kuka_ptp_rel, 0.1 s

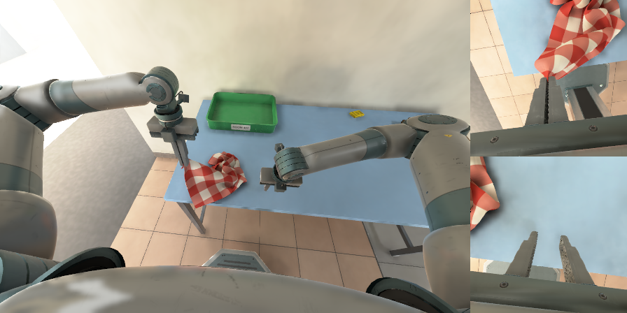R joints 80 33 -106 136 57 -86 108, 434 -119 58, 21 -1 -98, -1 -100 1, 39. L joints 86 48 -82 129 98 -97 80, 435 213 202, -14 0 -99, -2 -100 0, 2. Torso joints 732. Base. Head 5 52. Camera 130 7 649, 61 5 -79, 9 -100 0

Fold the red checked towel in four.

L: PTP_REL {A1 1.00, A2 -0.72, A3 0.59, A4 -0.79, A5 1.27, A6 -0.69, A7 0.17}
L: GRIP(0.0)
